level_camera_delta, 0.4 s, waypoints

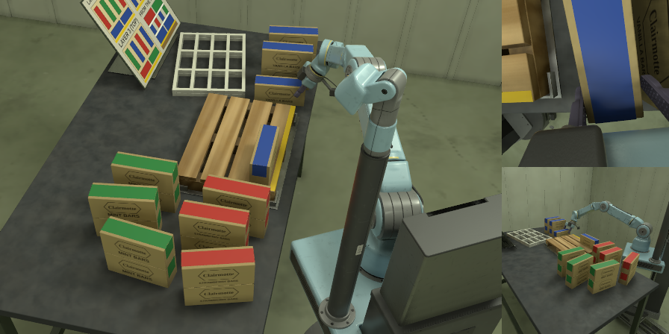R 194 1293 1648, -49 87 4, 9 1 100, 72. Base. Camera 2072, 2 71 70, 100 -3 0

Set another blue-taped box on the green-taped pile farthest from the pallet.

R499500499500500500460 B500500500
